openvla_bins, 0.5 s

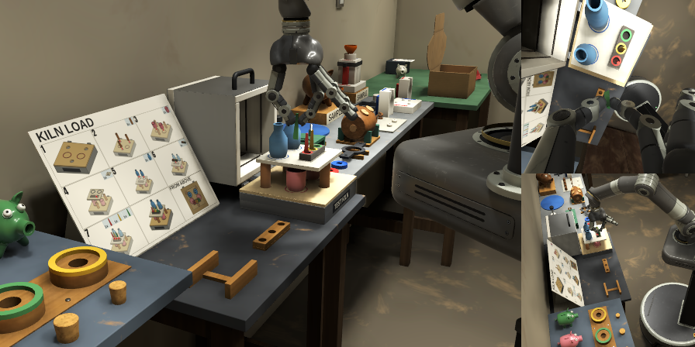R 80 -128 1267, 3 95 32, 99 2 -16, 3, tips 0 -15 176, 30 120 161, 0 11 179, -30 120 161. Base. Camera 534, 0 -95 -32

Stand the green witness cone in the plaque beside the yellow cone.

167 101 201 128 97 117 0 128 128 128 128 128 128 128 128 128 128 128 128 128 128 128
